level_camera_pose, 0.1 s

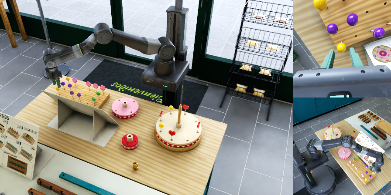R -609 1219 1552, 0 100 -1, 76 0 -65, 40. Base. Camera 1346, -1 65 76, 100 1 0
R348805638500600499576500435040 B500500500

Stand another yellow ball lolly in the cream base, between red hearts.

R348810638500600500575500434040
